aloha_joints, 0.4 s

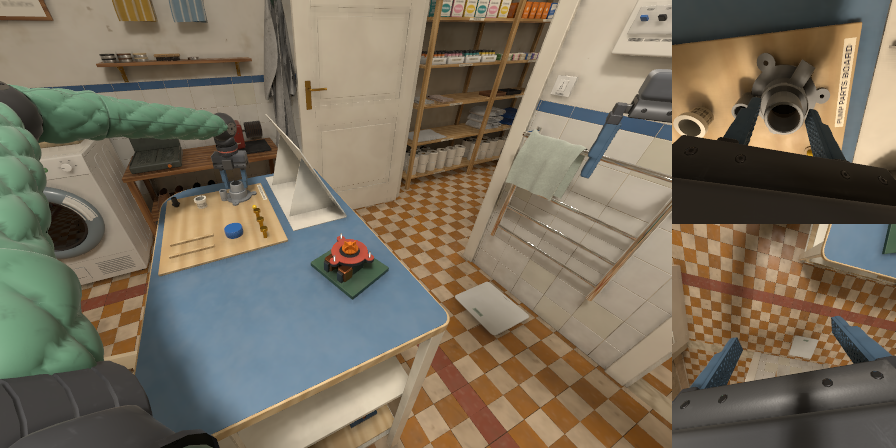R joints 111 51 -81 119 -66 105 -93, 598 -188 1215, 0 0 -100, 24 97 0, 110. L joints -53 115 33 76 110 -72 -149, 774 761 912, 0 0 -100, 52 -86 0, 56. Torso joints 597. Base. Head 26 36. Camera 140 41 1372, 73 35 -59, 44 -90 0
[-0.928, 2.002, 0.575, 1.329, 1.923, -1.252, -2.593, 0.51, 1.935, 0.885, -1.410, 2.083, -1.145, 1.831, -1.624, 1.00, 0.597, 0.000, 0.000, 0.000, 0.451, 0.621]

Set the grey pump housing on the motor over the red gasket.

[-0.926, 2.001, 0.576, 1.331, 1.924, -1.255, -2.593, 0.30, 1.935, 0.885, -1.410, 2.083, -1.145, 1.831, -1.624, 1.00, 0.597, 0.000, 0.000, 0.000, 0.452, 0.621]
